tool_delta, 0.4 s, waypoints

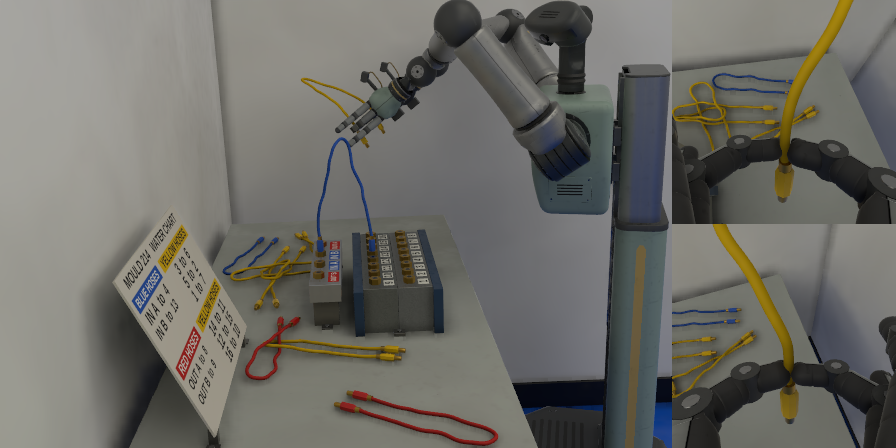R 81 391 2273, -75 62 22, 27 -1 96, 0, tips 0 -5 130, 23 78 145, 0 13 129, -23 77 145. L 25 390 2073, -75 63 21, 27 0 96, 2, tips 0 11 128, 23 -88 141, 0 -8 131, -23 -77 146. Base. Camera 726, -2 30 95, 100 5 0

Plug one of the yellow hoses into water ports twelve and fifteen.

R588479486500535500500t500515488i500499500m500481488r500500500 L588467485500536500498t500491495i500500500m500515490r500500500 B500500500
